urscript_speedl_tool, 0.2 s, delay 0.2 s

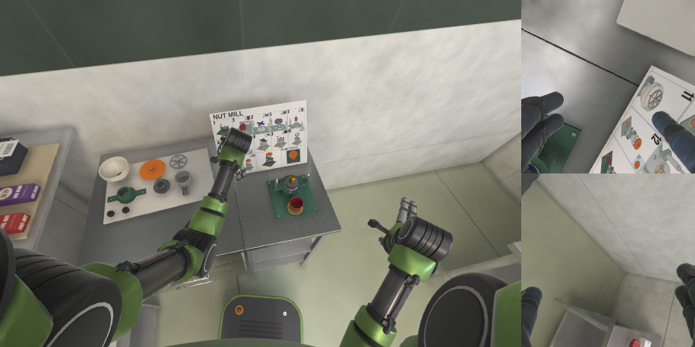R 414 671 257, 42 62 66, 33 -78 52, 126, tips 0 -75 146, 12 74 147, -12 74 147. L -108 772 529, 2 100 -2, -53 3 84, 86, tips 0 52 146, 12 -51 147, -12 -51 147. Base. Camera 918, 0 84 55, 100 0 0

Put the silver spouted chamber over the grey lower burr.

speedl(in_tool([0.000, 0.000, 0.000, 0.00, 0.00, 0.00]), a=5) # right
rq_move(0) # right
set_thumb([0.000, 0.000, 0.000]) # right
set_index([0.000, 0.000, 0.000]) # right
set_middle([0.000, 0.000, 0.000]) # right
speedl(in_tool([0.178, 0.142, 0.048, -0.02, 0.01, -0.12]), a=5) # left
rq_move(80) # left
set_thumb([0.000, 0.000, 0.000]) # left
set_index([0.000, 0.000, 0.000]) # left
set_middle([0.000, 0.000, 0.000]) # left
set_base([0.000, 0.000, 0.00])
